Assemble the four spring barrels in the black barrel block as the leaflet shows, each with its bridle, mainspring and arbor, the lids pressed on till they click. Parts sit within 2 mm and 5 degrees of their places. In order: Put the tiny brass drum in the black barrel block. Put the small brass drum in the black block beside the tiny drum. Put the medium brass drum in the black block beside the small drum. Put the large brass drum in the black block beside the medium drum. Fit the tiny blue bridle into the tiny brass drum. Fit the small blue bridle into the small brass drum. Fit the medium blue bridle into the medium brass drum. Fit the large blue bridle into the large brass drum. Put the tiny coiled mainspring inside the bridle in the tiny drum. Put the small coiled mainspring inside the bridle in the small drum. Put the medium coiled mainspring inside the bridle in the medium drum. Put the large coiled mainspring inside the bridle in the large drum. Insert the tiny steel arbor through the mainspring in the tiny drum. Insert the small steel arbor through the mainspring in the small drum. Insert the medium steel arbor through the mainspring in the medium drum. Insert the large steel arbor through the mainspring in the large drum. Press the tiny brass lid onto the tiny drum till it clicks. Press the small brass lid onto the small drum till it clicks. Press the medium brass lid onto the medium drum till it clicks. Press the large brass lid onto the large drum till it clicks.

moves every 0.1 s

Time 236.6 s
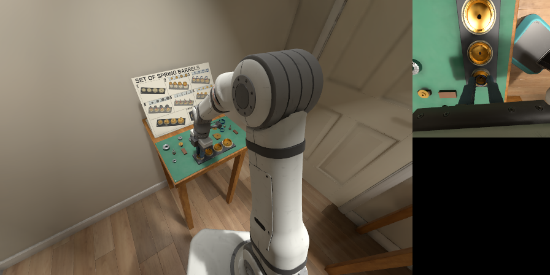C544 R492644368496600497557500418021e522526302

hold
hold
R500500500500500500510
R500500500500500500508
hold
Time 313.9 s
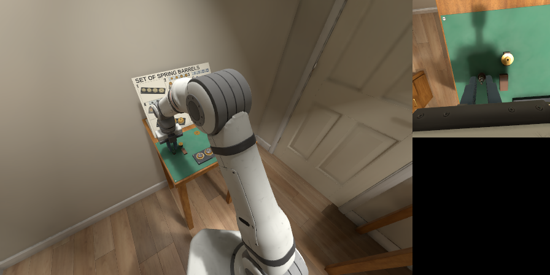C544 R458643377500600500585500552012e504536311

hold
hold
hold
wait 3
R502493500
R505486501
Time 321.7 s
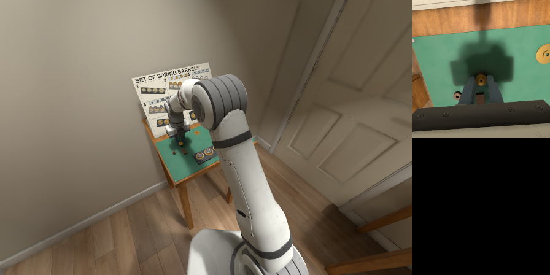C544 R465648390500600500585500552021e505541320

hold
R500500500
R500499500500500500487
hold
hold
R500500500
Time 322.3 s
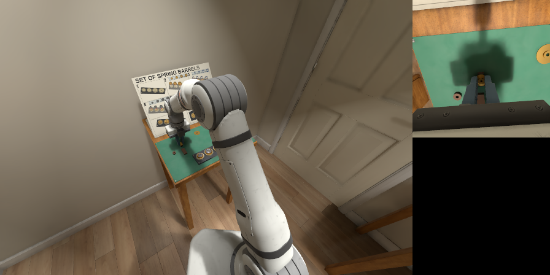C544 R465648391500600500585500552011e505541320

hold
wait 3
R500493499
R502486498
R509482492
R518483485
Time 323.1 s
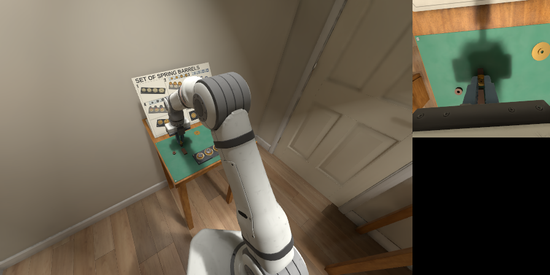C544 R466644389500600500585500552011e507539318

R528485477
R534489472
R537493469
R536496469
R532499473
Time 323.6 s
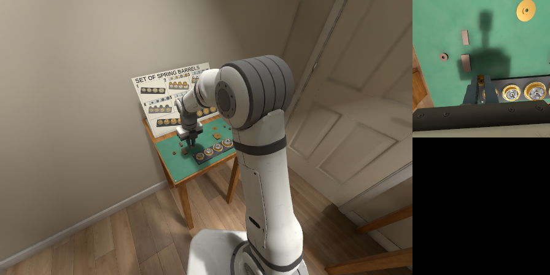C544 R483638376500600500585500552011e518528305

R526501478
R519502485
R512501490
R506502494
R503502497
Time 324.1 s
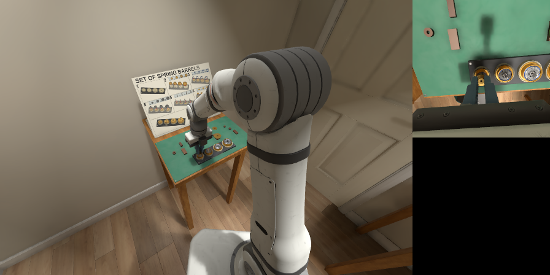C544 R492639368500600500585500552011e522524299

hold
hold
hold
R500500501
R500501501
R500503501
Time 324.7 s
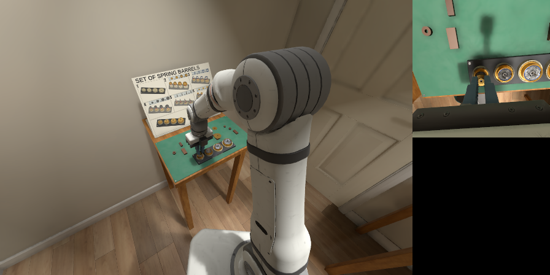C544 R492640368500600500585500552011e522524299

R500505500
R500506500
R500506500
R500506500
R500506500
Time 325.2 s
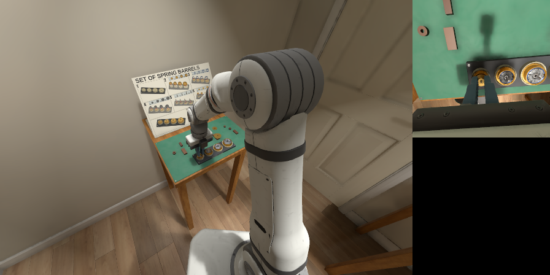C544 R492643368500600500585500552011e522525301

R500504500
R500502500
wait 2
R500502500
R500503500
R500505500
R500506500
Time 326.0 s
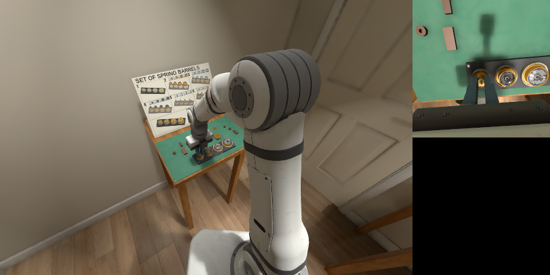C544 R492644368500600500585500552011e521525302

hold
hold
R500502500
R500500500500500500508
R500499500
hold
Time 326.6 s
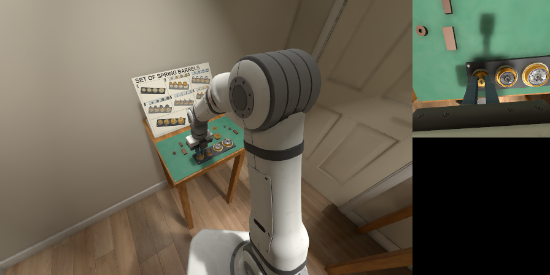C544 R492644368500600500585500552017e521525301

hold
hold
hold
R500492500
R501485502500500500503
R504478510
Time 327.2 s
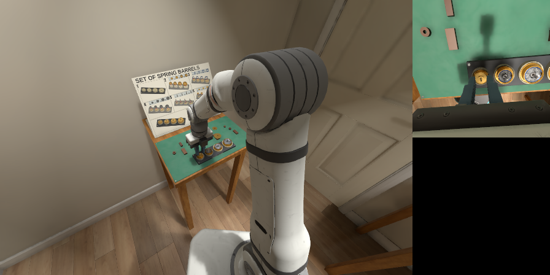C544 R492640369500600500585500552022e522525300

R508478521
R513481535
R516486544
R518491549
R518494551
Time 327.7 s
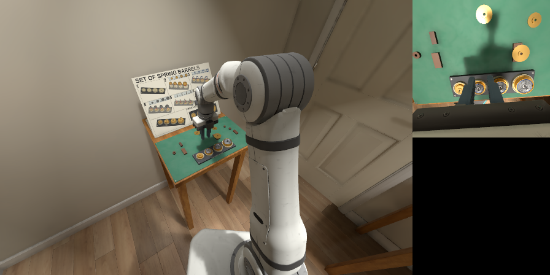C544 R500632389500600500585500552022e524528308

R518498551
R518501551
R518504550
R518507549
R516510544
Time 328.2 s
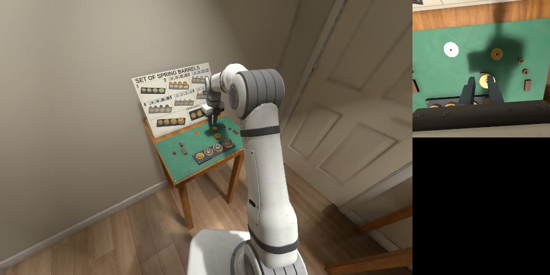C544 R509634415500600499585500552022e526540327

R513513538
R509514526
R506514517
R503510508
R501507503
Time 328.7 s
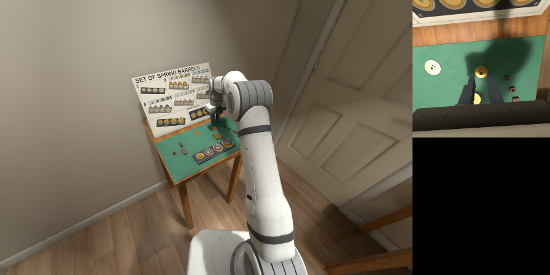C544 R513640425500600500585500552022e527550337

hold
hold
hold
R500510500
R500519500
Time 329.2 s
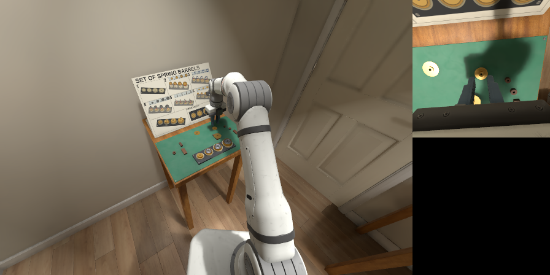C544 R513643425500600500585500552022e527551338

R500522500
R500517500
R500511499
R500507500
hold
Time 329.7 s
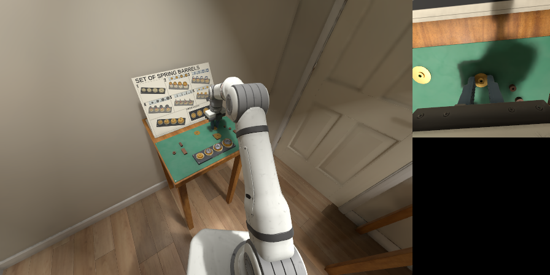C544 R513650425500600500585500552022e526554340

hold
R500500499500500500486
hold
hold
hold
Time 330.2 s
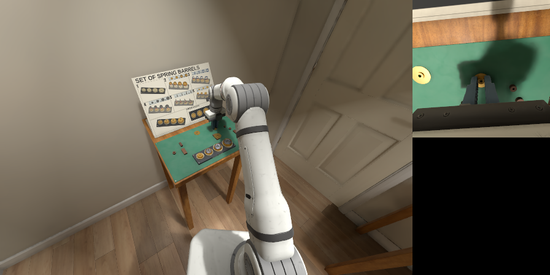C544 R513650425500600500585500552011e526554340

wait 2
R500492499
R500484497
R498479486
R495480474
R492482460
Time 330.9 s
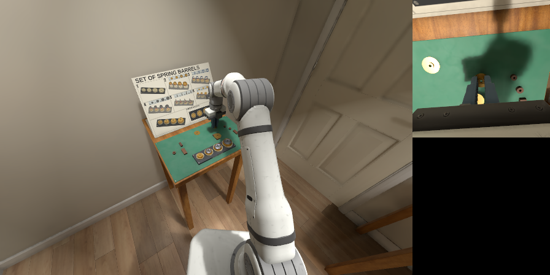C544 R512643419500600500585500552011e526547334

R490486451
R489490447
R490493446
R490496446
R490498447
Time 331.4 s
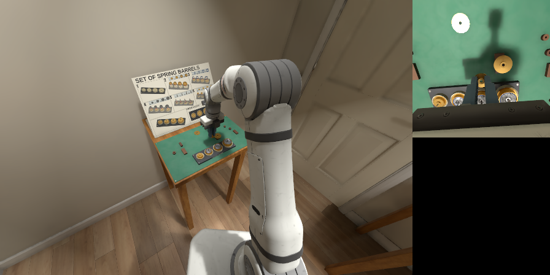C544 R506638393500600501585500552011e526531314

R491499453
R493500462
R495501474
R496502483
R498502491
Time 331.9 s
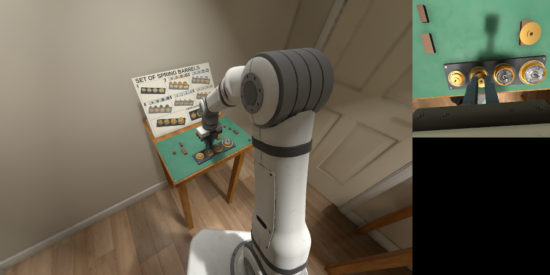C544 R503638376500600500585500552011e526525303

R499501495
R500501498
hold
hold
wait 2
R500501500
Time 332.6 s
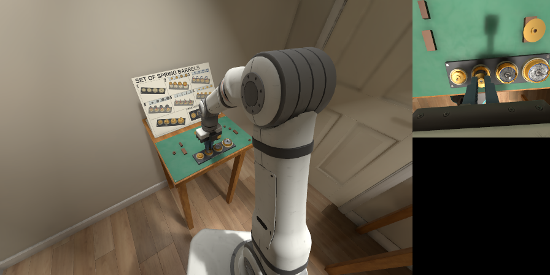C544 R503639375500600500585500552011e526525302

R500502500
R500504500
R500505500
R500506500
R500506500
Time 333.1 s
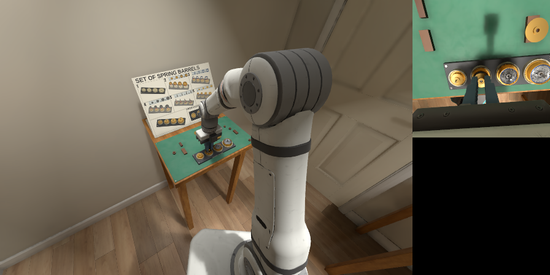C544 R503641374500600500585500552011e526525303

R500506500
R500505500
R500503500
hold
R500500500
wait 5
R500501499
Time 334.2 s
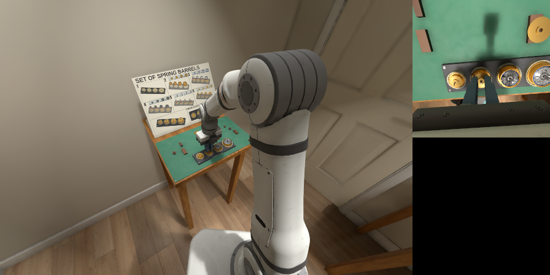C544 R503643375500600500585500552011e525526304

R500503499
R500505499
R500506500
hold
R500505500
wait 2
R500502500
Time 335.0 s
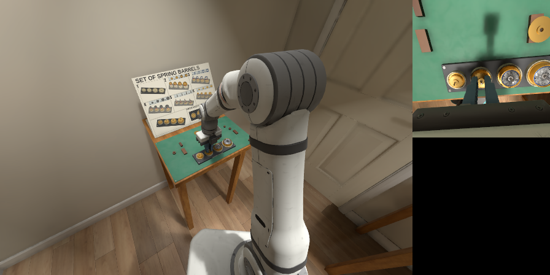C544 R503643375500600500585500552011e525526305

R500500500500500500510
R500499500500500500508
hold
hold
hold
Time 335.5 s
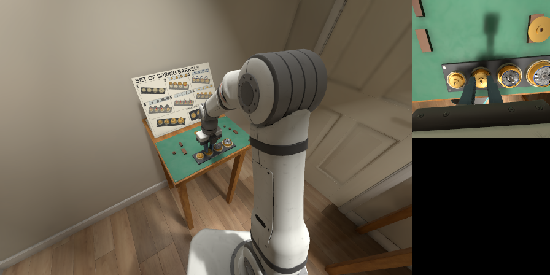C544 R503643374500600500585500552019e525526304

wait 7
R500494500
R499486502500500500503
R497479508
R493476517
R488480529
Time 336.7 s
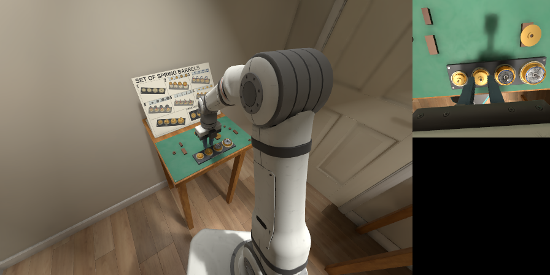C544 R501636378500600500585500552022e526525303

R484485538
R482492544
R481496546
R481502546
R481506544
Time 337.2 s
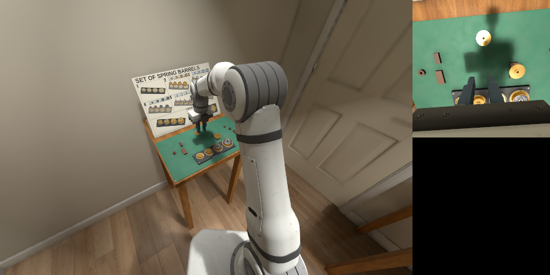C544 R492632400500600500585500552022e520535318

R484511539
R487514532
R491516522
R494515513
R497511506
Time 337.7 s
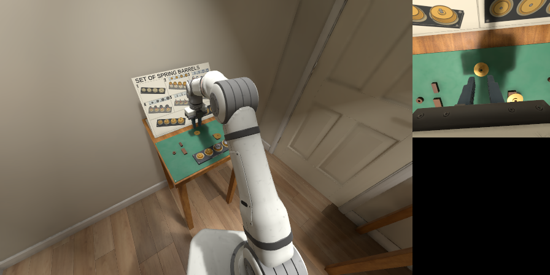C544 R486639414500600500585500552022e515547331

R499506502
R500502500
hold
R500500500
hold
R500502500
